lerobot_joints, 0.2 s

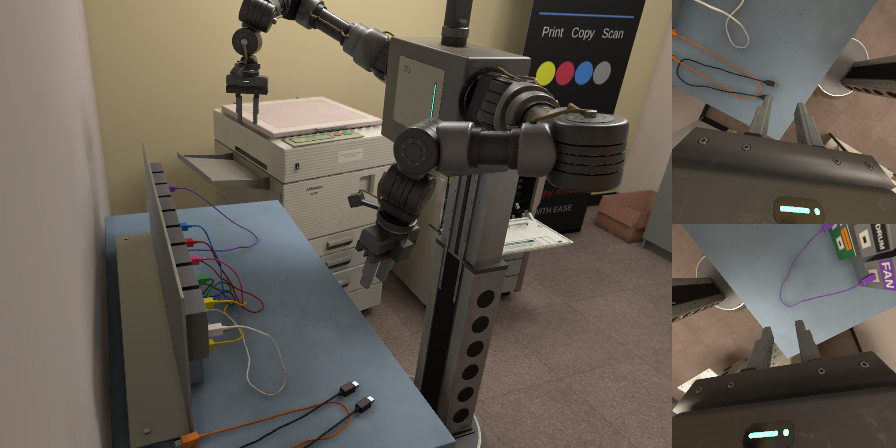R joints 125 47 -118 114 -74 21 86, 481 -320 393, 3 8 -100, 94 -34 0, 32. L joints 104 72 -110 125 -68 4 73, 407 381 269, 9 -24 -97, -94 -34 0, 32. Torso joints 918. Base. Camera 828 1154 789, -36 -83 -43, -93 37 6
{"right_j1.pos": 125.0, "right_j2.pos": 46.6, "right_j3.pos": -117.9, "right_j4.pos": 114.4, "right_j5.pos": -74.1, "right_j6.pos": 21.2, "right_j7.pos": 85.6, "right_grip.pos": 29, "left_j1.pos": 103.6, "left_j2.pos": 71.8, "left_j3.pos": -109.7, "left_j4.pos": 125.2, "left_j5.pos": -67.9, "left_j6.pos": 3.9, "left_j7.pos": 73.1, "left_grip.pos": 29, "t1.pos": 918.4, "forward.pos": 0.0, "left.pos": 0.0, "turn_left.pos": 0.0}

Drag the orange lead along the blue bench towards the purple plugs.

{"right_j1.pos": 124.9, "right_j2.pos": 46.5, "right_j3.pos": -117.8, "right_j4.pos": 114.3, "right_j5.pos": -74.1, "right_j6.pos": 21.2, "right_j7.pos": 85.7, "right_grip.pos": 29, "left_j1.pos": 97.9, "left_j2.pos": 71.0, "left_j3.pos": -111.2, "left_j4.pos": 119.6, "left_j5.pos": -63.1, "left_j6.pos": 1.3, "left_j7.pos": 67.3, "left_grip.pos": 29, "t1.pos": 918.2, "forward.pos": 0.0, "left.pos": 0.0, "turn_left.pos": 0.0}
